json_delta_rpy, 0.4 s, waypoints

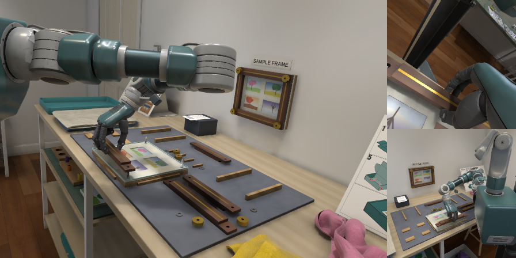R 227 -248 876, 1 4 -100, -58 82 3, 26, tips 15 25 125, 24 66 126, 6 67 125, -10 43 56, -21 38 54. Base. Camera -589 -443 1188, 96 -5 -27, -3 -99 10

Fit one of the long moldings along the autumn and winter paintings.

{"arm": {"position": {"x": 0.5, "y": 0.3, "z": -2.6}, "rotation": {"roll": -0.7, "pitch": 0.5, "yaw": -0.9}, "grip": 0.11, "thumb": {"thumb_x": 1.0, "thumb_y": 9.0, "thumb_z": -1.9}, "index": {"index_x": -0.7, "index_y": -5.4, "index_z": -1.2}, "middle": {"middle_x": -0.1, "middle_y": -3.4, "middle_z": -1.1}, "ring": {"ring_x": -0.1, "ring_y": 0.2, "ring_z": -0.5}, "little": {"little_x": 0.4, "little_y": 0.7, "little_z": -0.4}}}
